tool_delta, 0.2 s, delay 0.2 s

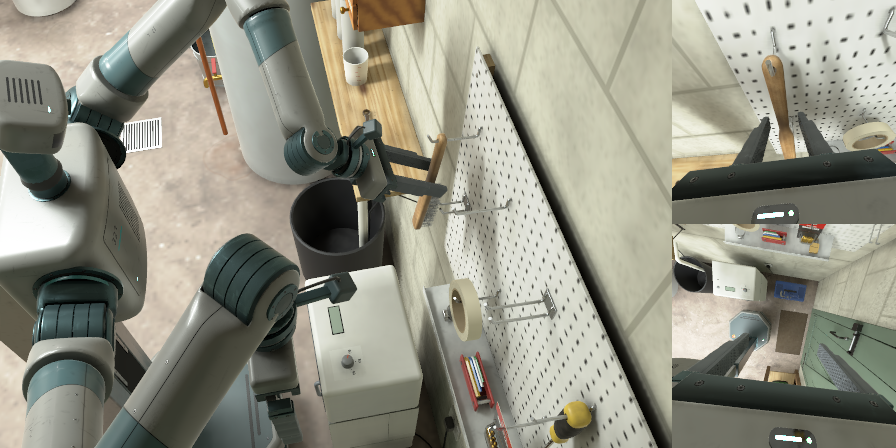R -105 776 291, 0 100 0, 17 0 -99, 128. L 129 929 727, 81 55 18, 22 1 -98, 52. Camera 1308, -4 83 56, 100 5 0

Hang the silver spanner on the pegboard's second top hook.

R500500500500500500500 L486495475501498498500
